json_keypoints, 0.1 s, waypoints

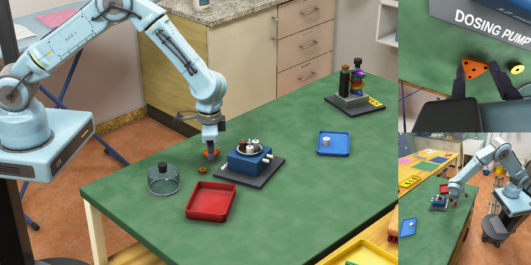R 624 46 26, 1 0 -100, 25 -97 0, 41. Base. Camera 1046 -1432 920, -26 84 -48, 96 27 -5
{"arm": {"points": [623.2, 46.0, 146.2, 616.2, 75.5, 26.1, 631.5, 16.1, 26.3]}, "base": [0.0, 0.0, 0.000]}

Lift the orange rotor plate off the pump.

{"arm": {"points": [623.5, 45.9, 134.7, 615.0, 82.0, 14.6, 632.7, 9.7, 14.7]}, "base": [-0.1, -0.2, 0.001]}
